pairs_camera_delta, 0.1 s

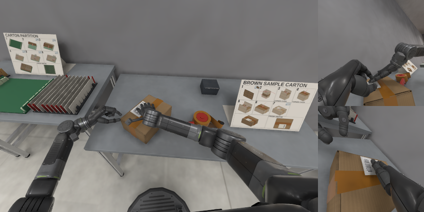R -76 81 750, -3 57 82, -24 -80 55, 28, tips 56 104 74, 27 143 97, 4 151 105, -18 145 98, -40 122 85. L -209 57 648, 84 21 51, -32 94 14, 5, tips 15 -33 125, 15 -61 125, 7 -44 75, -9 -40 66, -21 -39 59. Base. Head -5 48. Camera 697, 0 -67 -75

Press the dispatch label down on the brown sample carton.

R: position x=-11 y=+6 z=-18 rotation rx=-1.1 ry=+0.1 rz=-0.2 grip=-4 thumb thumb_x=-1 thumb_y=+0 thumb_z=+0 index index_x=+0 index_y=+0 index_z=+0 middle middle_x=+1 middle_y=-7 middle_z=+7 ring ring_x=+0 ring_y=+0 ring_z=+0 little little_x=+0 little_y=+0 little_z=+0 | L: position x=-29 y=+6 z=-45 rotation rx=+0.0 ry=+0.4 rz=+0.1 grip=-1 thumb thumb_x=+0 thumb_y=+0 thumb_z=+0 index index_x=+0 index_y=+0 index_z=+0 middle middle_x=+0 middle_y=+0 middle_z=+0 ring ring_x=+0 ring_y=+0 ring_z=+0 little little_x=+0 little_y=+0 little_z=+0 | base forward=+0 left=+0 turn_left=+0.0
